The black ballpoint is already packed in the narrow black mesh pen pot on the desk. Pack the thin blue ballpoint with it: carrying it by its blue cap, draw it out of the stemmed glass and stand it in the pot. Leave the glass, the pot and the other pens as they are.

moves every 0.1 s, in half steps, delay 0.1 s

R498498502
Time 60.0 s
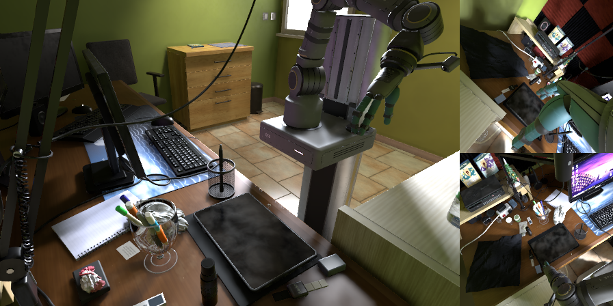C528 R574556385500600500416500446081t513490603i518589604m503590605e569492474

R478502501496504496500t500506501i500494501m500494500
R446510501492508492500t500511501i500489501m500488500
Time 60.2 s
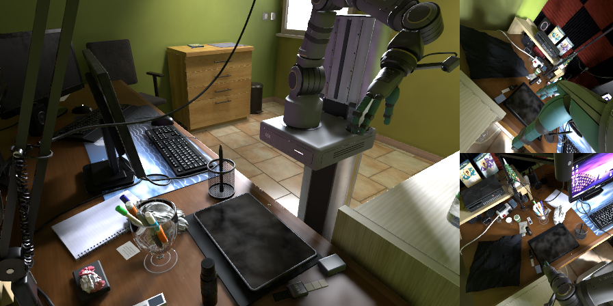C528 R574556385500600500416500446081t513490603i518589604m503589605e569492474

R410518503487514483500t500511501i500488501m500488500
R384524503483518479500t500512500i500489500m500488500
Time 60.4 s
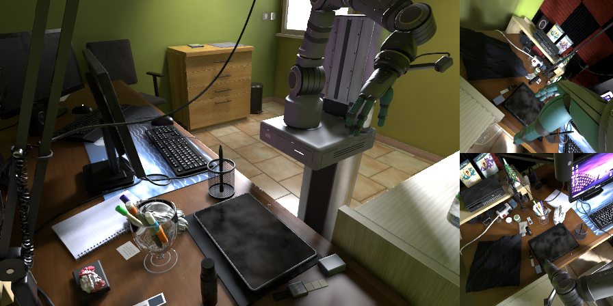C528 R570557384503600497414501448071t513497605i518581606m503582605e568492475

R368526504481522475500t500511500i500489500m500488500
R360528504478524473500t500501500i500501500m500499500
